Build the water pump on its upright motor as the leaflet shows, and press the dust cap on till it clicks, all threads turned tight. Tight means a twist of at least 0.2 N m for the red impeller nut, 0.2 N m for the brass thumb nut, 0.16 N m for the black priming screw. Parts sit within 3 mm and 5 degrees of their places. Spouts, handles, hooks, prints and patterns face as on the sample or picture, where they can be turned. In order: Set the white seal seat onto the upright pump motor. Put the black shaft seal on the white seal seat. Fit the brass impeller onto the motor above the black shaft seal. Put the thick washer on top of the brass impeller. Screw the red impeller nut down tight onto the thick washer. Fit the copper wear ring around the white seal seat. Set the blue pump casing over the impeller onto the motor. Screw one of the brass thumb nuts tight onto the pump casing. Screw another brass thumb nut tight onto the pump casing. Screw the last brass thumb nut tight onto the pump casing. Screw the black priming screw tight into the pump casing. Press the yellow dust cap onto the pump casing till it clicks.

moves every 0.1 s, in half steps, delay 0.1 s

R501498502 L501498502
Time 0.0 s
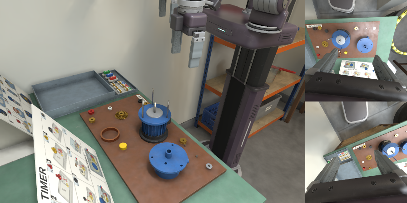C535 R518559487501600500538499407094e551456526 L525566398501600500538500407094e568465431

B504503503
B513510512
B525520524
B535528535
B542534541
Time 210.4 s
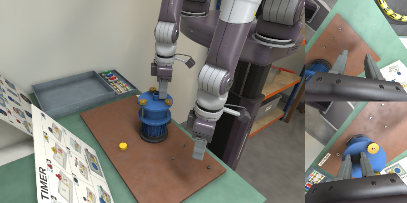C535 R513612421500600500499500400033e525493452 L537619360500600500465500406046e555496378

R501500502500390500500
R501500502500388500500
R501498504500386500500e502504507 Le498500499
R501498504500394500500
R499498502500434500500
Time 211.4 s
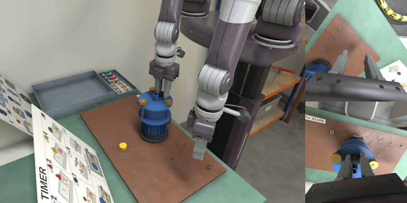C535 R513612421500600500578500438023e525494453 L537619360500600500465500406046e555496378

R501498502500612500500
R501498502500606500500
R501498502500566500500
R501498502499518502510
R501498502500458500507
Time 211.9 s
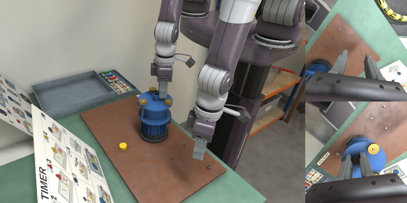C535 R513612421501600500499500400023e525493452 L537619360500600500465500406046e555496378

R501498502500412500500
R499500502500392500500
R501500502500386500500
R501498504500386500500
R501498504500394500500
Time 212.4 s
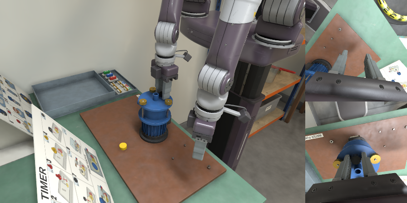C535 R513612421500600500566500425030e525494452 L537619360500600500465500406046e555496378

R499498502500434500500
R501498502500484500470
R501498502500542500500
R501498502500588500500
R501498502500610500500
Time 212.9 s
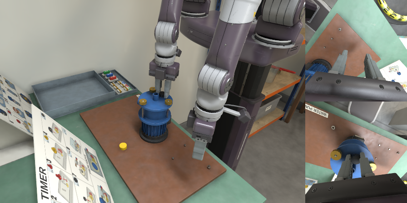C535 R513612421500600500589500454023e525493452 L537619360500600500465500406046e555496378

R501498502500614500500
R501498502500614500500
R501498502500604500500
R501498502500566500500
R501498502500518500510
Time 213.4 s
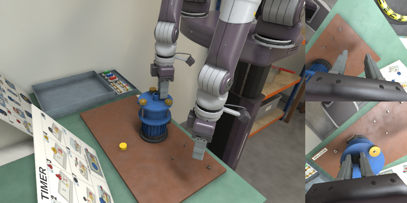C535 R513612421500600500508500400023e525493452 L537619360500600500465500406046e555496378

R501498502500458500507
R501498502500410500500
R501500502500390500500
R501500502500388500500
R499498502500388500500
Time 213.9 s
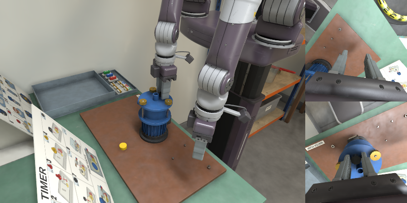C535 R514612421500600500549500413030e525493452 L537619360500600500465500406046e555496378

R499498504500394500500
R501498504500432500500
R501498502500482500470
R501498502500542500500
R501498502500588500500
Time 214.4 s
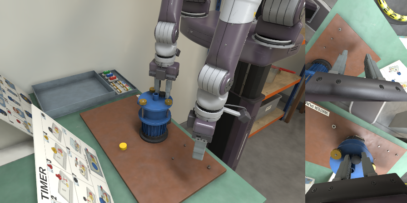C535 R513612421500600500594500465023e525493452 L537619360500600500465500406046e555496378

R501498502499610502500
R501498502499614502500
R501498502500614500500
R501498502500604500500
R501498502500566500500
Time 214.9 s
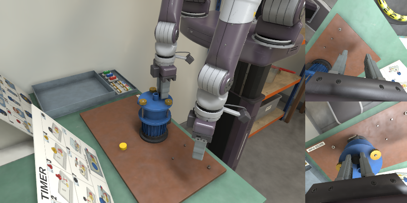C535 R513612421500600500526500403023e525493451 L537619360500600500465500406046e555496378

R501498502500518500510
R501498502500458500507
R501498502500410500500
R501498502500392500500
R501498502500388500500
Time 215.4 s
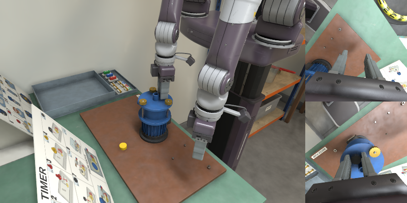C535 R513612421500600500530500405030e525493451 L538619360500600500465500406046e555496378

R499500502500386500500
R499500502500394500500
R499498502500432500500
R501498502500484500470
R501498502500544500500
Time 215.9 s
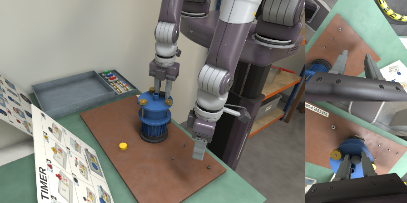C535 R513612421500600500594500465030e525493451 L537619360500600500465500406046e555496378

R501498502498588499500
R501498502500608500500
R501498502500614500500
R501498502500616500500
R501498502500606500500
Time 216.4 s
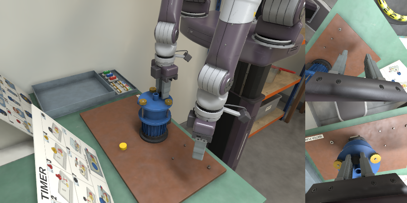C535 R513612421500600500546500411023e524493451 L537619360500600500465500406046e555496378

R501498502499566502500
hold
hold
R501498502500500500500
hold
hold
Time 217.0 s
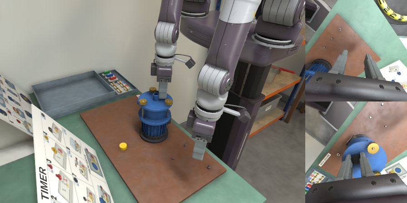C535 R513612421500600500497500400023e524493451 L537619360500600500465500406046e555496378

R501498502500464500510
R501498502500430500507
R501498502500416500500
R501498502500414500500
R501498504500416500500
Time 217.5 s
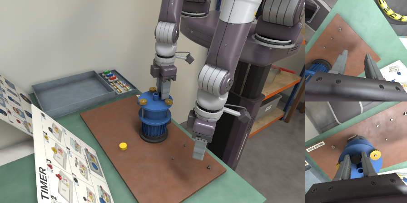C535 R513612421500600500544500410030e524493451 L538619360500600500465500406046e555496378

R501498504500414500500
R501498502500414500500
R501500502500422500500
R501500502500450500500
R499498502500490500470
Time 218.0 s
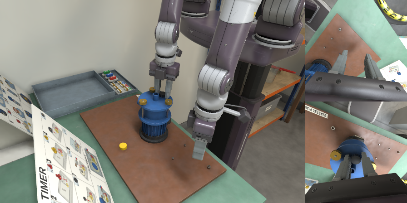C535 R514612421500600500593500464030e524493451 L537619360500600500465500406046e555496378

R499498502500544500500
R501498502500588500500
R501498502500610500500
R501498502500614500500
R501498502500614500500
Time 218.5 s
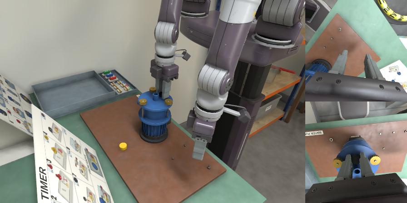C535 R513612421500600500555500417023e524493451 L537619360500600500465500406046e555496378

R501498502500606500500
R501498502500568500500
R501498502500516500510
R501498502500458500507
R501498502500412500500
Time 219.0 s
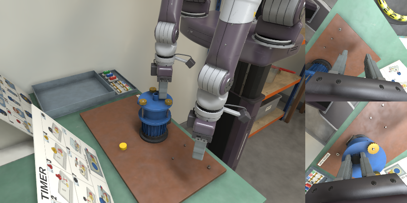C535 R513612421500600500503500400033e524492451 L537619360500600500465500406046e555496378

R501498502500390500500
R501498502500386500500
R501498502500386500500
R499498504500394500500
R499500504500434500500
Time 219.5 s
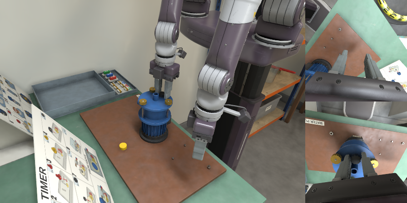C535 R514612421500600500586499449030e524492450 L537619360500600500465500406046e555496378

R501500502500484500470
R501498502500544500500
R501498502500588500500
R501498502500610500500
R501498502500614500500
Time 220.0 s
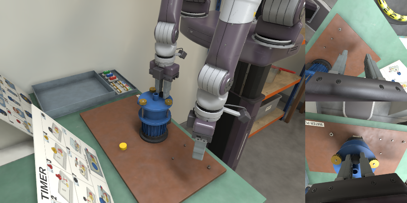C535 R513612421500600500572500430023e524492450 L537619360500600500465500406046e555496378

R501498502500614500500
R501496502500606500500
R501496502500566500500
R501496502500518500510
R501496502500458500507
